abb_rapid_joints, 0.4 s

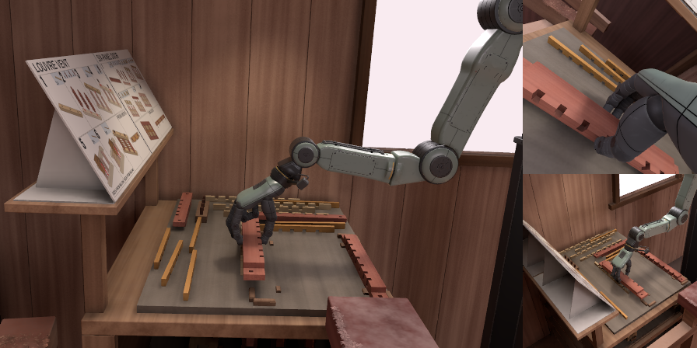R joints 1 14 85 0 -62 0, 680 11 86, 0 0 -100, 100 -1 0, 43, tips 20 25 149, 30 86 150, 9 87 150, -13 50 68. Torso joints 752. Base. Camera 764 1267 592, -8 -96 -26, -100 7 5
MoveAbsJ [0.9,13.7,85.2,0.1,-61.6,-0.1], vmax, fine, tool0;
g_MoveTo 42.7;
Set_thumb [19.9,24.7,148.6];
Set_index [30.4,86.5,150.0];
Set_middle [8.5,86.5,149.9];
Set_ring [-13.3,50.4,68.3];
Set_torso [751.5];
Set_base [0.0,0.0,0.0];

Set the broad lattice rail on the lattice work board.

MoveAbsJ [-2.8,9.5,89.0,-2.7,-61.6,4.7], vmax, fine, tool0;
g_MoveTo 27.8;
Set_thumb [22.8,58.7,138.6];
Set_index [28.6,68.2,145.8];
Set_middle [7.9,69.3,144.3];
Set_ring [-14.1,51.9,68.0];
Set_base [-0.2,0.0,0.0];
